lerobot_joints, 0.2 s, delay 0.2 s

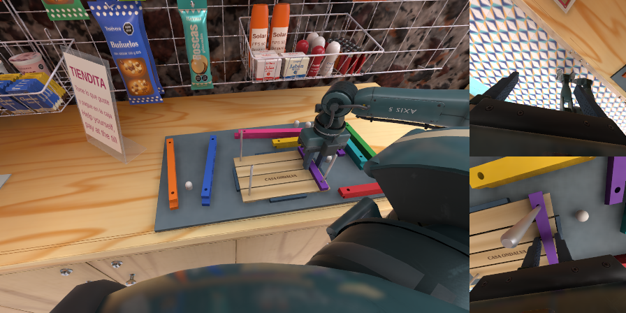R joints 87 99 -102 120 -97 77 46, 300 -451 41, 1 0 -100, -41 -91 0, 28. L joints -18 127 28 86 125 -96 13, 420 419 337, 0 0 -100, 0 -100 0, 110. Torso joints 398. Base. Head -34 46. Camera 97 -45 474, 58 -39 -71, -56 -83 0
{"right_j1.pos": 87.2, "right_j2.pos": 99.3, "right_j3.pos": -101.7, "right_j4.pos": 119.9, "right_j5.pos": -97.2, "right_j6.pos": 76.9, "right_j7.pos": 45.5, "right_grip.pos": 25, "left_j1.pos": -18.1, "left_j2.pos": 127.2, "left_j3.pos": 27.5, "left_j4.pos": 86.2, "left_j5.pos": 124.9, "left_j6.pos": -96.4, "left_j7.pos": 13.1, "left_grip.pos": 100, "t1.pos": 398.0, "forward.pos": 0.0, "left.pos": 0.0, "turn_left.pos": 0.0, "pan.pos": -33.8, "tilt.pos": 45.6}

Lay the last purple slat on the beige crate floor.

{"right_j1.pos": 88.9, "right_j2.pos": 100.4, "right_j3.pos": -97.9, "right_j4.pos": 120.4, "right_j5.pos": -94.6, "right_j6.pos": 81.7, "right_j7.pos": 44.5, "right_grip.pos": 31, "left_j1.pos": -18.1, "left_j2.pos": 127.2, "left_j3.pos": 27.5, "left_j4.pos": 86.2, "left_j5.pos": 124.9, "left_j6.pos": -96.5, "left_j7.pos": 13.1, "left_grip.pos": 100, "t1.pos": 398.0, "forward.pos": 0.0, "left.pos": -0.1, "turn_left.pos": 0.0, "pan.pos": -33.7, "tilt.pos": 45.6}
